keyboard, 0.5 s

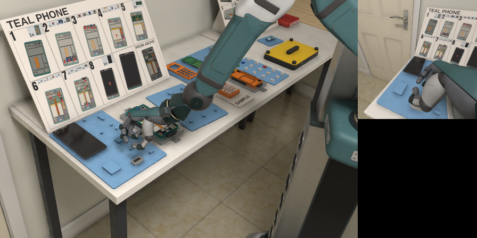R -90 649 773, -38 84 -39, -72 0 69, 5, tips 18 32 106, 18 61 108, 6 44 74. Base. Camera 1507, 4 58 81, 100 -7 0

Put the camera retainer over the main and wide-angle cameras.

> d37 f16 w10 i2 j1 z9 thumb -1 -5 1 index -1 7 0
